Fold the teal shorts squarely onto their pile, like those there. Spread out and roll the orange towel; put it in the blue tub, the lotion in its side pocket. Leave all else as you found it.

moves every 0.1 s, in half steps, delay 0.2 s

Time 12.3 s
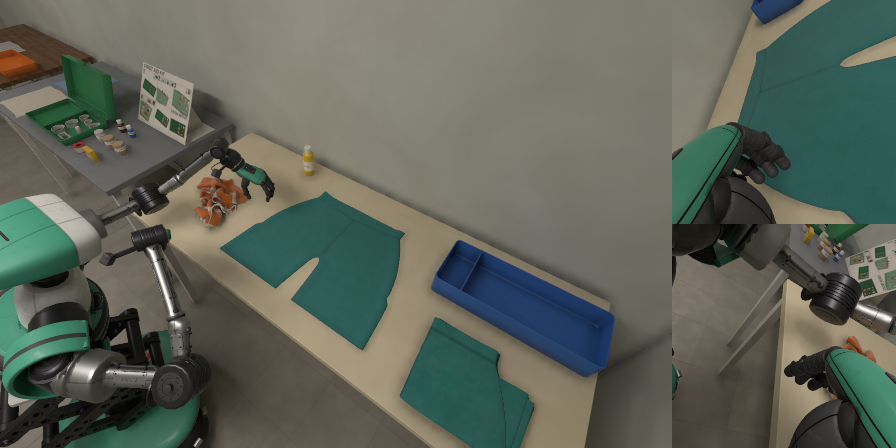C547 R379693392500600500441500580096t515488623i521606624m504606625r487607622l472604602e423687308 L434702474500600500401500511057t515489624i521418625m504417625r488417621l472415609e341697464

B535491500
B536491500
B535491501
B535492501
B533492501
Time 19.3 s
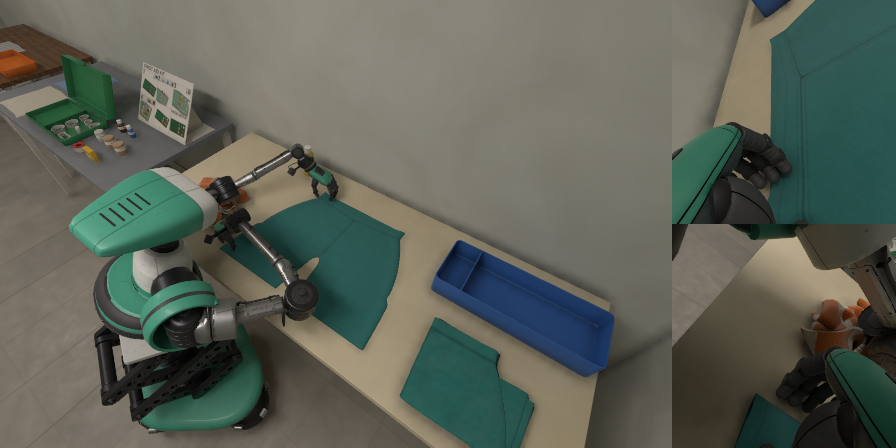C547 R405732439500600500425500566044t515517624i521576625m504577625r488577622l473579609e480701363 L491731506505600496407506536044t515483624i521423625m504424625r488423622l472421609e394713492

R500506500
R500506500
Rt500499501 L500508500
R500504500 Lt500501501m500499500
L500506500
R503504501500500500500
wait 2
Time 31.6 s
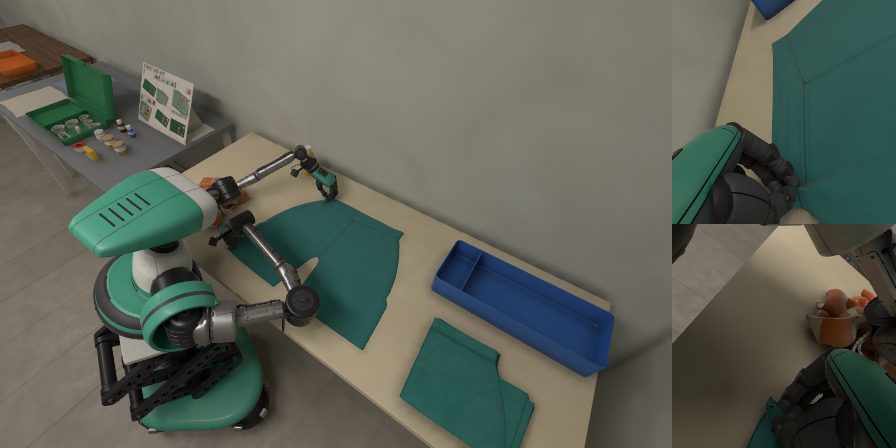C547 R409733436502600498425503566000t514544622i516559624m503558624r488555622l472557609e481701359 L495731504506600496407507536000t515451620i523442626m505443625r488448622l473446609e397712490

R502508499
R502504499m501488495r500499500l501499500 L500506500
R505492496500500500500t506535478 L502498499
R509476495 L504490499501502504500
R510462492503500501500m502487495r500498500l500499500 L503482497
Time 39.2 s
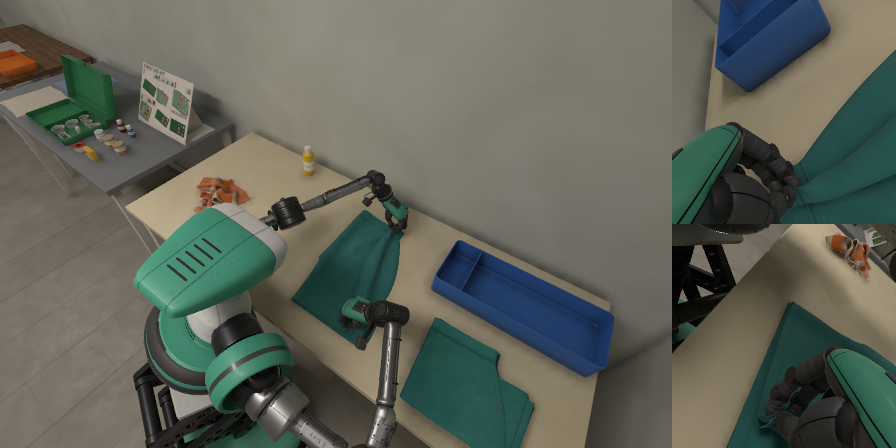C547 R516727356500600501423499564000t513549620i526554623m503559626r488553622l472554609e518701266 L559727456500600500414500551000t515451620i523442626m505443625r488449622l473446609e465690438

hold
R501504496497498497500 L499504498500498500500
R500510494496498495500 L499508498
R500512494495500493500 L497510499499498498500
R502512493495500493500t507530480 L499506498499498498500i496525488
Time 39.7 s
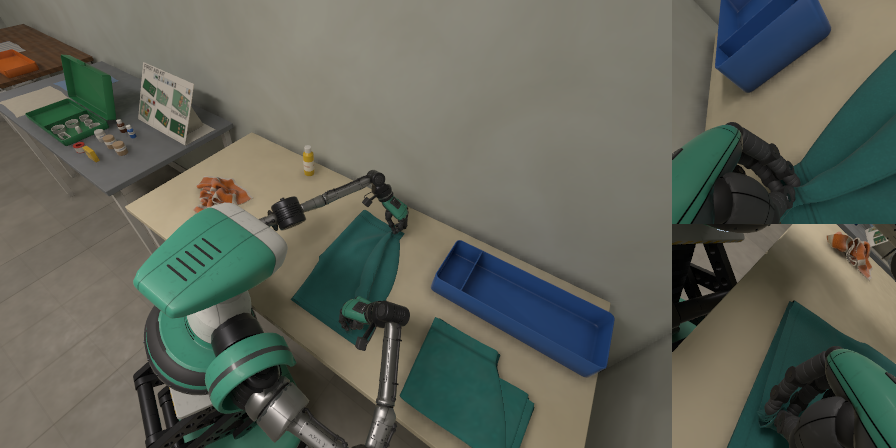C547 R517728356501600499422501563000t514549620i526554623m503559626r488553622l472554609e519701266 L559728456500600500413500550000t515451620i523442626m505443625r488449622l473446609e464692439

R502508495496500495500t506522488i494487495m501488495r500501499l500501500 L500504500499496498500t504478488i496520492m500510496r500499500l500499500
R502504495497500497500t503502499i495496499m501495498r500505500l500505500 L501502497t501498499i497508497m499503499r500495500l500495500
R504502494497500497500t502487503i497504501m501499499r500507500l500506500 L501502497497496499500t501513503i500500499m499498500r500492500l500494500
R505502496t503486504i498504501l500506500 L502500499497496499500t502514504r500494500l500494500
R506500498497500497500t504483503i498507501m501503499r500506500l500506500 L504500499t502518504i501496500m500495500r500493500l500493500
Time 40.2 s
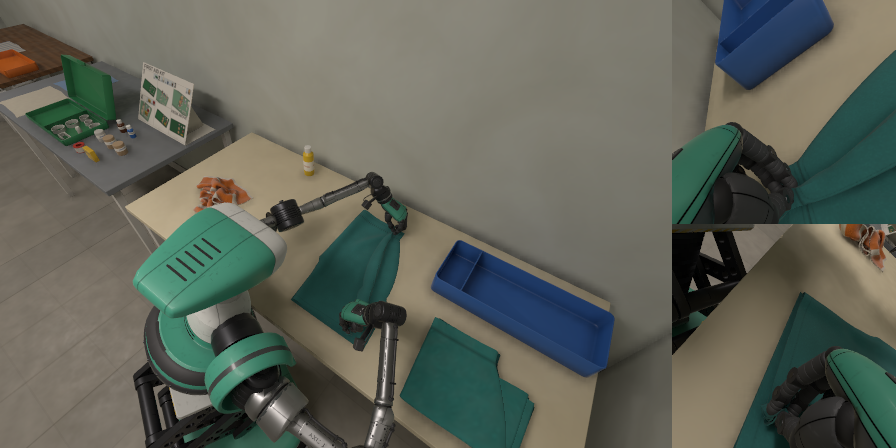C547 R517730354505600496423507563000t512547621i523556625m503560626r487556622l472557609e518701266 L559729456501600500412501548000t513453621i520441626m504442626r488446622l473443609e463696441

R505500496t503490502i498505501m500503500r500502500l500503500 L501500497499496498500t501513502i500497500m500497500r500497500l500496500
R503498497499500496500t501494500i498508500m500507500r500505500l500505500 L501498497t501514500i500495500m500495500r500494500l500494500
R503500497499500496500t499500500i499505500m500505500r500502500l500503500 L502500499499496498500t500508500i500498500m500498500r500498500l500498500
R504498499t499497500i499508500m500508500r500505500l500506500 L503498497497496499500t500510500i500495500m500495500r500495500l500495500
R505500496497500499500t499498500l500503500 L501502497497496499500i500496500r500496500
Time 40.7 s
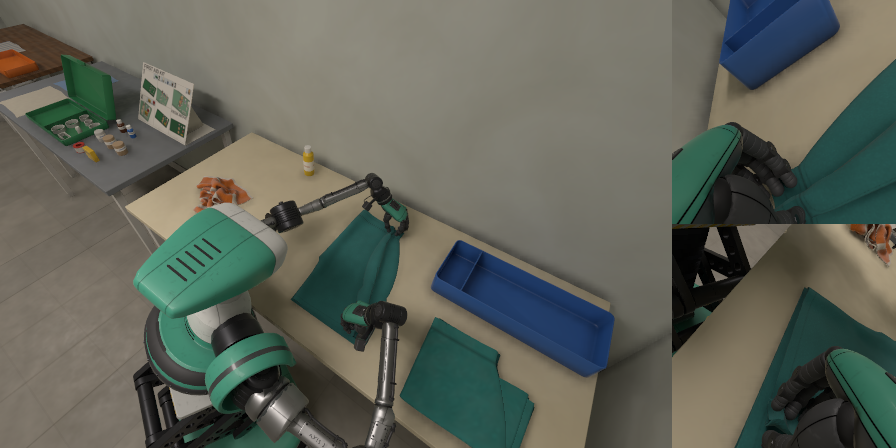C547 R519730353508600494423510563021t516529625i520565625m504564625r487563622l472565610e518701266 L560729456502600499411502545022t516474624i521437625m504437625r488436622l473434609e462698442

R505500496497500497500t500495500i500508499m500508500r500506500l500505500 L501500497t500507499i500494500m500494500r500494500l500494500
R503500497t500497500i500504499m500505500r500503500 L501500497499498498500
R503500497499500496500t500495500i500506499m500507500r500505500l500506500 L503500497499496498500t500504499i500495500m500495500r500495500l500495500
R503500497499500496500i501505500 L501500497499496498500t500502500
Ri501503500
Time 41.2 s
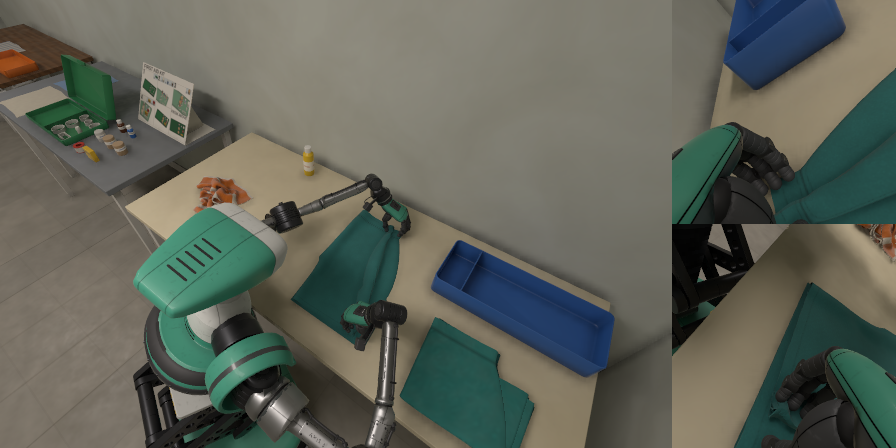C547 R520730353510599492423513563034t515525625i520573625m504573625r487570622l472572610e519701266 L560729455503600497410504542038t515483624i521430625m504430625r488430622l473428609e461700443

Ri501501501m500501501 Lt500499501
R500500500i500499501m500499501 Lt500497501
Rm500498501 L500500500t500496501
Ri500498501m500498500 Lt500496500
R503500497m501497500 L504500499500498500500t500496500
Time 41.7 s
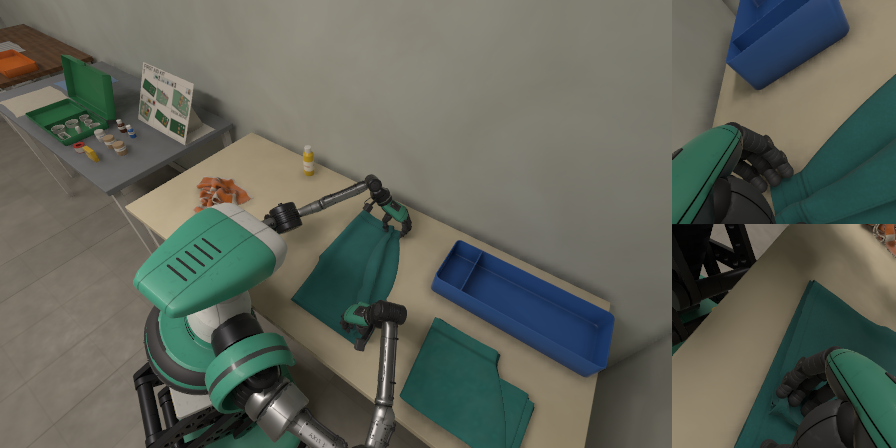C547 R520730352511599492423514563040t515521625i521576625m504576625r487573622l472575610e519701266 L561729455504600497409505541041t515483624i521428625m504427625r488427622l473425609e461701443

R510500492i501498500 L507498495500496500500
R515500488i500498500m500497500 L510498492497494499500t500497500
R516500486i500498500 L511500490497492499500
R514500486i500498499m500498499 L511500490500492500500
R515500488 L511500490500494500500
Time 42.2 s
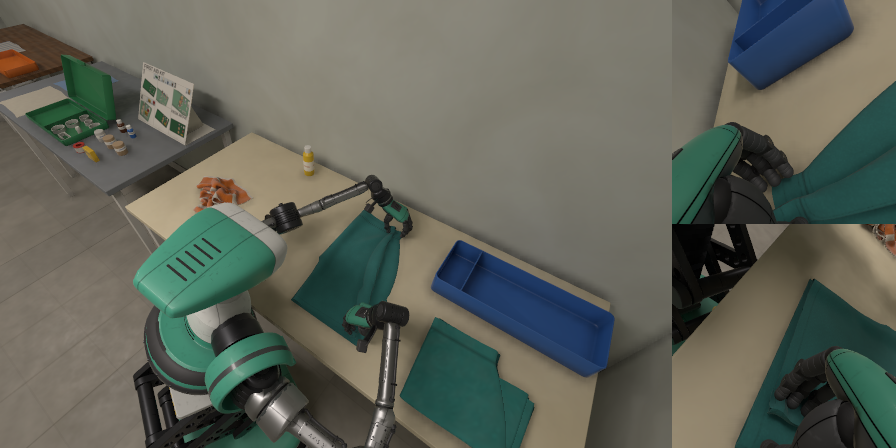C547 R522730351511599492423514563037t515521625i521574626m504573626r487573622l472575610e518700265 L562729454505600496408506538037t515479625i521428625m504427625r488427622l473425609e462701442

R517500488 L512498491500494500500
R517500488 L512500493500492500500
R514500486m500499500 L512500491500492500500
R514500486 L511500490500492500500
R516500486i499500501 L512500491500492500500
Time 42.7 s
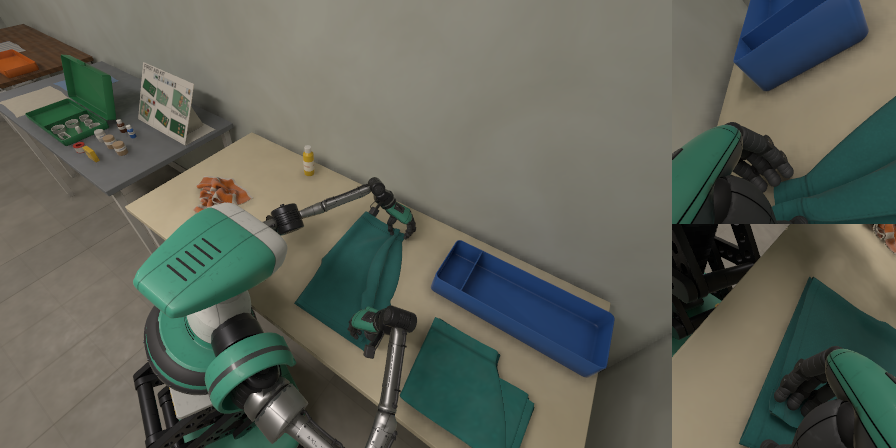C547 R526730347511599492423514563036t515521625i521572625m504573625r487573622l472575610e517699263 L565729452504600497405505532037t515479625i521428625m504427625r488427622l473425609e463700440

R517500488 L512500491500494500500
R515502488 L512500491500494500500
R515502488i500501500 L512500491500492500500t500499499
R514500486m500498500 L512498491500492500500
R516500486 L512498491500492500500
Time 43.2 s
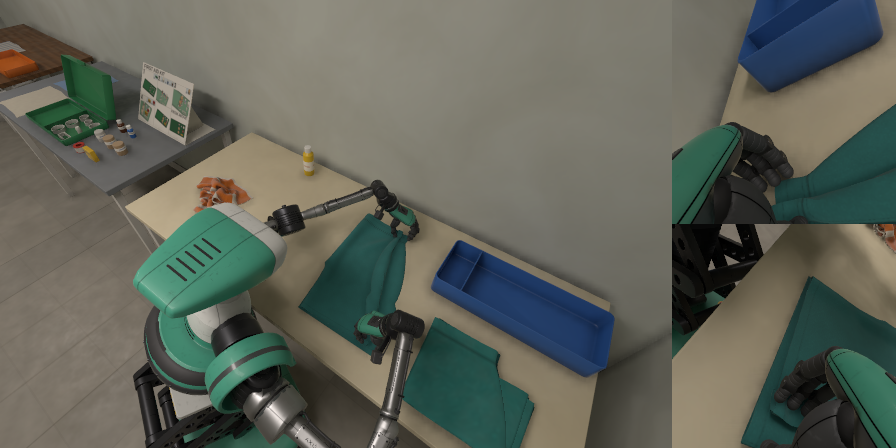C547 R530730344511599492423514563036t515521625i521572626m504573625r487573622l472575610e516699261 L568729449504600497404505526036t515479625i521428625m504427625r488427622l473425609e465698437

R513500489 L508500493
L505500496
hold
hold
Lt500500501
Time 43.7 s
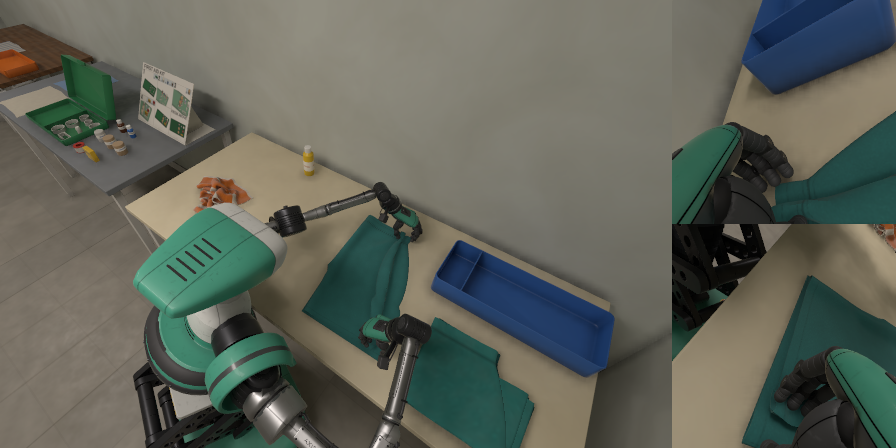C547 R533730342511599492423514563036t515521625i521572626m504573625r487573622l472575610e515698261 L570729448504600497402505522036t515478624i521428625m504427625r488427622l473425609e466697435

R500496500501500502500t500499500i499502500 L499496498
R500484500501500504500 L497486497501498502500
R501474497504500505500i500502500m500499500r500501500e503490501 L496478495504498505500t501501500i500499500m500499500l500499500
R501470497504500505500m500501500e503488501 L496472495506500506500t500501500
R500470500504502505500i501500500 L491472488504502505500
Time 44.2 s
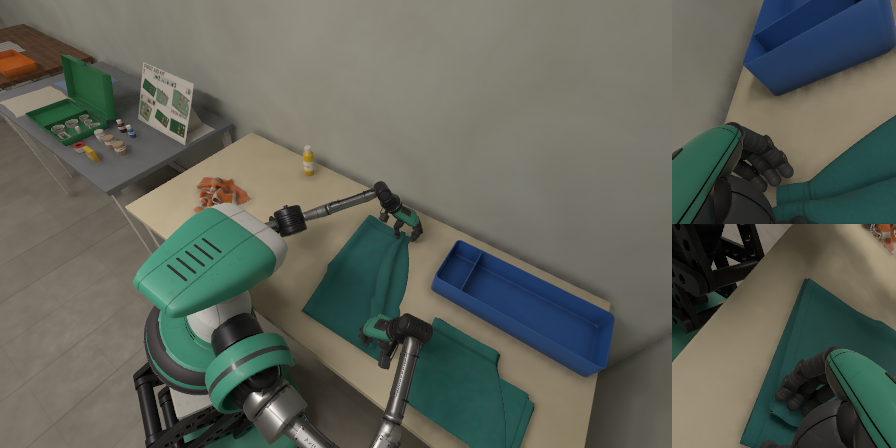C547 R533727342509599493423511563037t515521625i520574625m504571625r487573622l472575610e515698261 L570727447503600498402503521037t515479625i521427625m504427625r488427622l473425609e466696436

R497472510504506505500 L478470480
R497472514504508505500t500499500m500501500l500501500 L467474474500504500500t500501500r500499500
R497472516504508505500m500501500 L464474471500506500500
R497472516504508505500 L463474469498506501500e478522527
R497474514504508505500 L462472467498506501500e479516525
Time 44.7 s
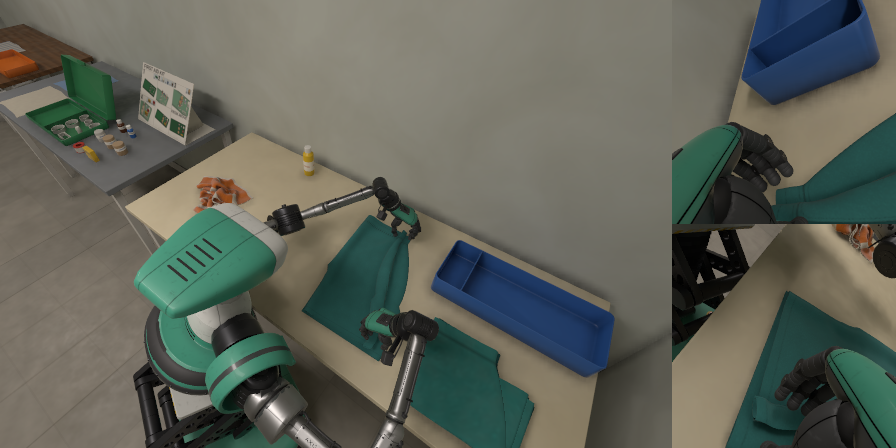C547 R533720344504600496426506567039t515520625i521574626m504573625r487574622l472576610e517697262 L564720442501600500403501523039t515480625i521427625m504426625r488426622l473424609e463700440

R497472514504510505500m500501500r500501500 L461472468i500499500l500499500
R497472514504510505500 L461474469499504503500
R498478513503506503500 L470478477499504503500
R498488507 L484486487
L496496495500502500500
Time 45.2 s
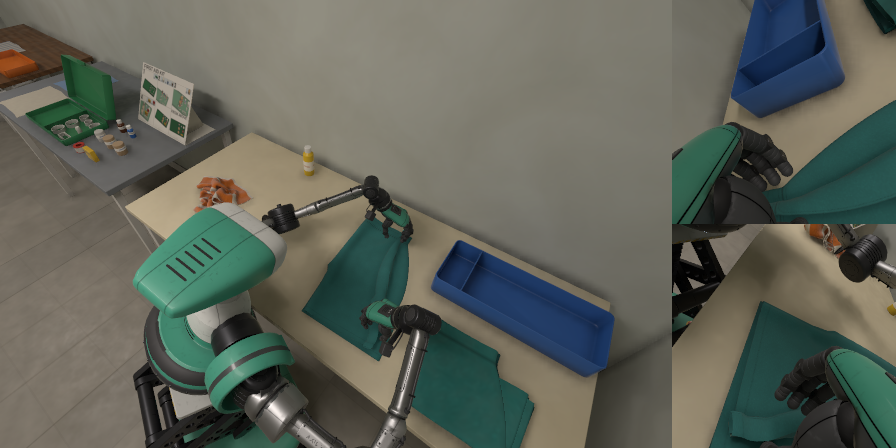C547 R532713348500600499431501572039t515520625i521574626m504574625r487575622l472576610e518696264 L555713435501600500404501527039t515480625i521426625m504426625r488426622l472423609e458704445

hold
hold
R504498516500502500500i500501500l500501500 L471494508500496500500m500499500r500499500
R505498532497504499500t500499500m500501500r500501500 L441492519498494501500t500501500
R506498540497504497500l500501500 L427492527498492501500
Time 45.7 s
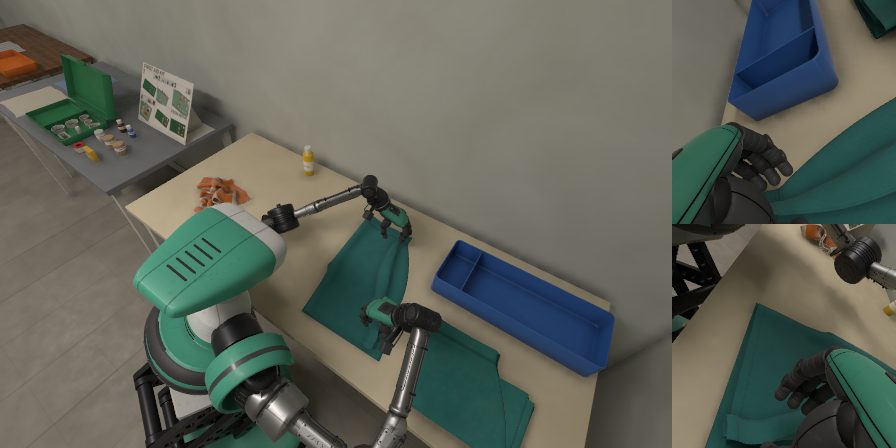C547 R532713349500600500431500573039t515520625i521574626m504574625r487575622l472576610e519697266 L553713434501600500404501527039t515480625i521426625m504426625r488426622l472423609e457706447

R506498540496504495500t500498500i500501500l500501500 L426492525498492501500i500499500l500499500
R507498538496506495500 L425490523501492502500
R507498536i500501500m500501500r500501500l500502500 L425490523501492502500t500501500m500499500r500499500
R507498538497504497500 L426490525499492503500
R507496538497504497500t501499500i500501500m500501500r500501500 L426492525499494503500l500499500
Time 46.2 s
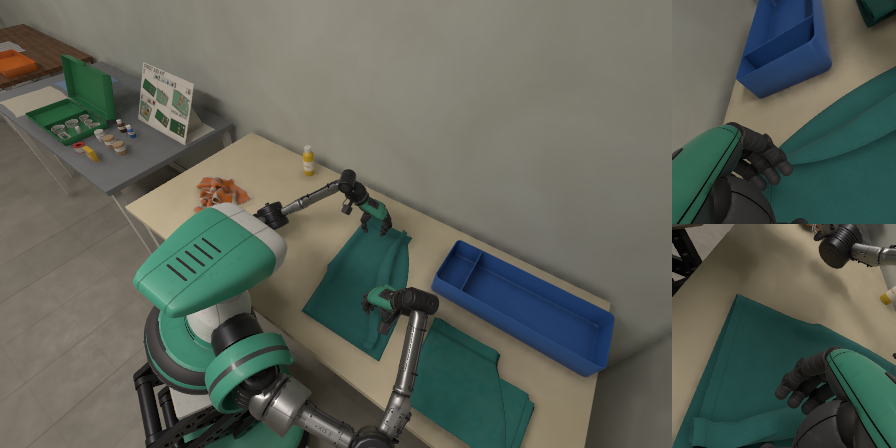C547 R534713359503600496434505575042t514518625i521576626m504576625r487576622l472578610e524698275 L534710441501600500402501520041t515481625i521425625m504425625r488425622l472423609e444713457

R507498538497504497500 L426492525499494503500
R507498538499504496500t500499500i500501500m500501500r500501500 L426492525499492503500t500501500
R507498538498504494500 L428490524499492503500
R506498540496504495500t500499500i500501500m500501500r500501500l500501500 L430490523501492502500i500499500m500499500r500499500
R507506549497504497500 L441492513501492502500
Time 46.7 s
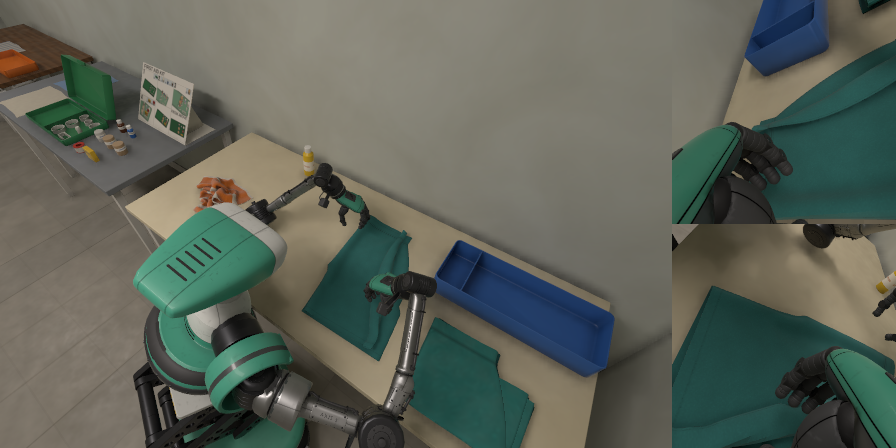C547 R536712369505600493437509577045t515517625i521577626m504577626r487577622l472579610e528698285 L515708447500600500401500513043t515482625i521425625m504425625r488424622l472422609e431717463

R508514557497504497500t500499500i500501500m500501500r500501500l500501500 L455496504498492501500l500499500
R510518562 L461496499498494501500
R510518562499502496500t500499500i500501500m500501500r500501500l501501500 L463496498501494502500t500501500e471498513
R510516562499502496500t500499500e507494555 L463496497501494502500e464488517
R510516562497502497500t500499500r500501500l500501500e505492556 L463496497498494501500i500499500r500499500e456482520
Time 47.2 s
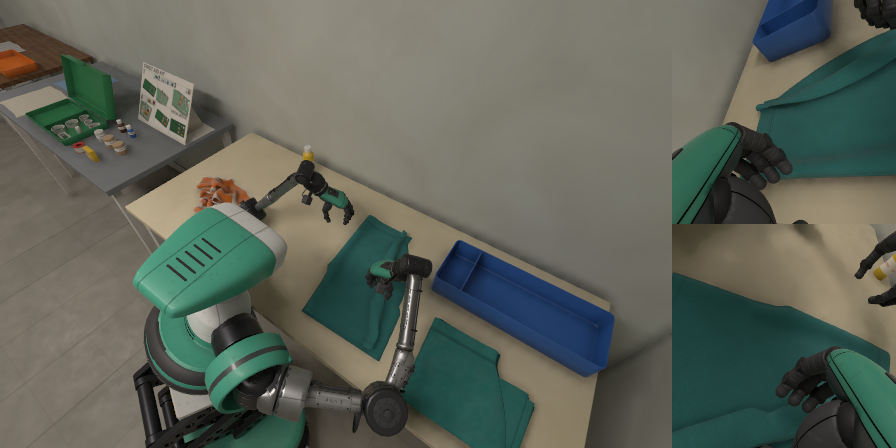C547 R539716383507599490440512579047t515516625i521578626m504578626r487578622l472580610e531698299 L503707448500600500400500507044t515482625i521424625m504424625r488423622l472421609e422718467

R510516562497502497500t500499500e502492559 L463494497498494501500e459486515
R508518563497502497500t500499500i500501500m500501500r500501500l500501500 L463496497500492500500m500499500
R510518562499502496500 L464496496500492500500
R510518562499502496500t500499500i500501500r500501500 L463496497498494501500t500501500l500499500
R510518562499502496500 L463496497499494503500
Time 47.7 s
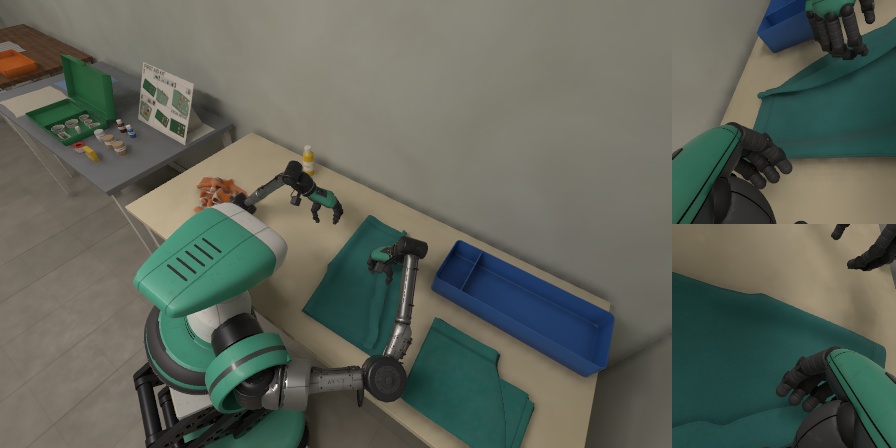C547 R542720400509599486441516579049t515515625i521579626m504579626r487579622l472582610e532697315 L493706447501600500400501500045t515483625i521423625m504423625r488422622l472421609e412716470

R508516563497502497500t500499500i500501500m500501500r500501500l500501500 L463494498500494500500i500499500r500499500e462488507
R508518563497502497500t500499500 L463496498500494500500e460486508
R509516559499502496500 L465496498500494500500e463490505
R505512537 L478498497
R502502512501500497500 L491496499500498500500
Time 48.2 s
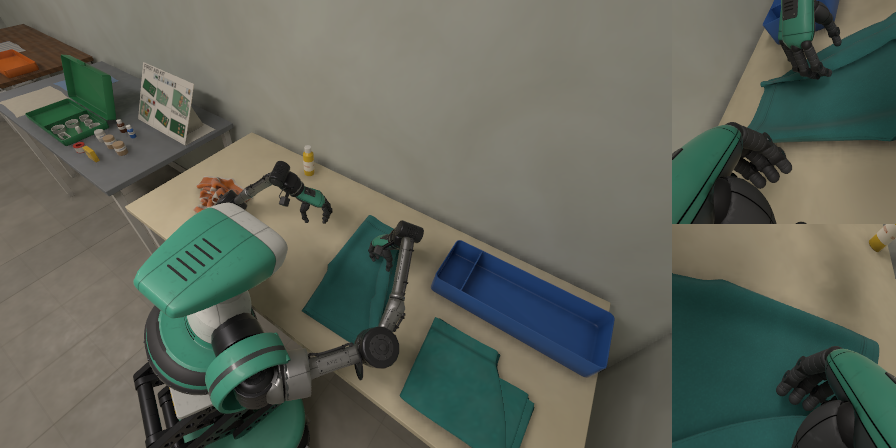C547 R544725416511598483443520580051t515514625i521580625m504580626r487580622l472583610e528695331 L484706446500600500400500495047t515484625i521422625m504423625r488422622l472420609e403714471

L499498498
hold
hold
R500500500
R500502500
R500504500
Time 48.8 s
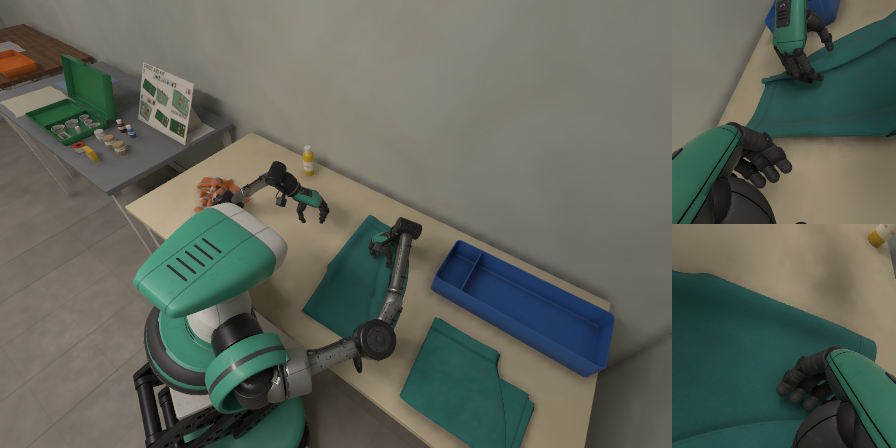C547 R544726417512598484443520580051t515514625i521580625m504580626r487580622l472583610e528695333 L483705446500600500400500494047t515484625i521422625m504423625r488422622l472420609e402714471

R500504500
R500504500
R500504500
R500504500
R499504498
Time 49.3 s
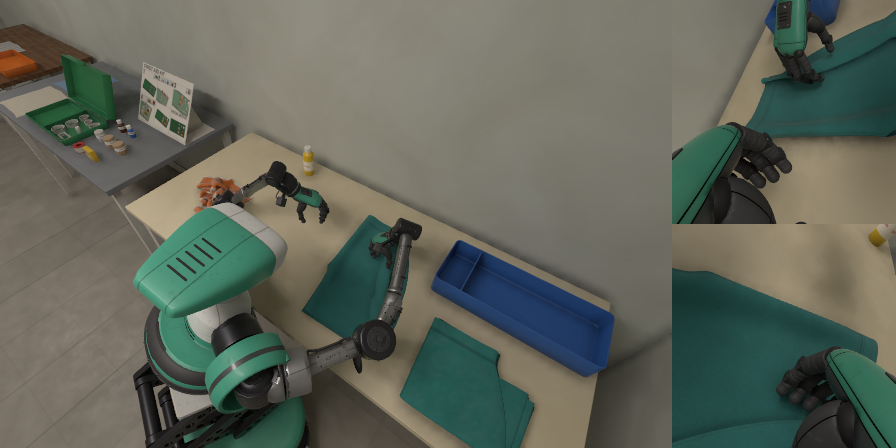C547 R545727417512598484443520580051t515514625i521580625m504580626r487580622l472583610e528695333 L483705446500600500400500494047t515484625i521422625m504423625r488422622l472420609e402714471

R497504499
R498504501
R500504500
R500504500
R499504498
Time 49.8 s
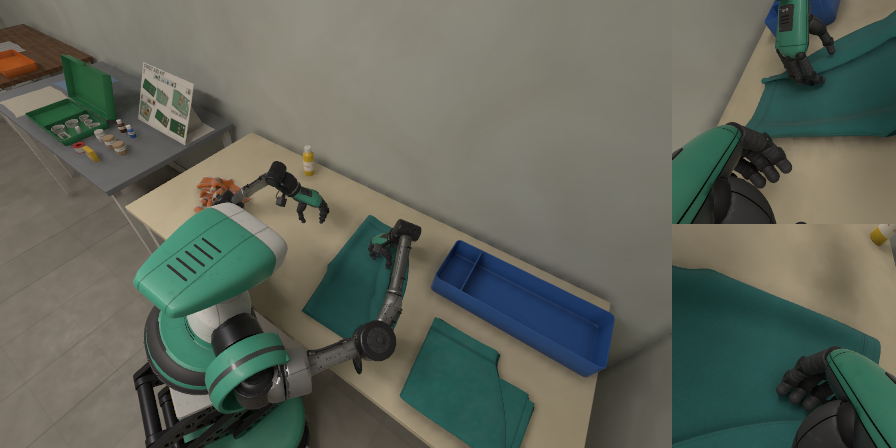C547 R544728417512598484443520580051t515514625i521580625m504580626r487580622l472583610e528696332 L483705446500600500400500494047t515484625i521422625m504423625r488422622l472420609e402714471

R500504500
R500504500
R500504500
R499504498
R499504498
